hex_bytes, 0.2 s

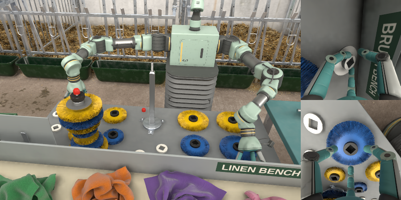R -393 734 1034, 0 100 0, 99 0 12, 74, tips 0 -45 147, 39 22 147, -39 22 147. L 424 783 605, 5 70 -72, 44 -66 -61, 43, tips 0 29 147, 7 -3 146, -46 -24 150. Base. Camera 807, 0 57 82, 100 0 0

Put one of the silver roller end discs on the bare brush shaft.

8008008008008008007AB8008008008008008008008008007B588675D8067F381ACE0800800800800800800800800800800800800
